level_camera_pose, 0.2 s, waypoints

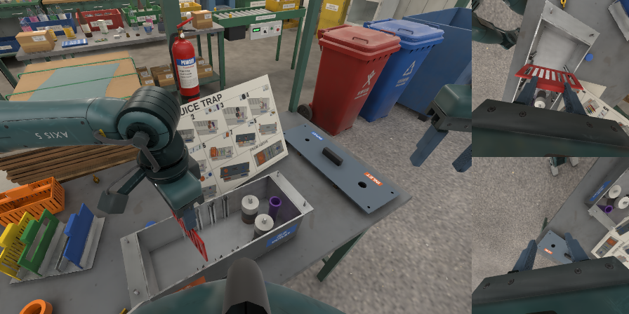R 340 256 258, 0 100 0, -98 0 20, 56. L -101 357 222, 0 100 0, -65 0 76, 49. Base. Camera 573, 0 69 72, 100 0 0
R585564314500600500402500520056 L475589305500600500435500576049 B500500500

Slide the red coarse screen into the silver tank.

L475592305500600499438500578039
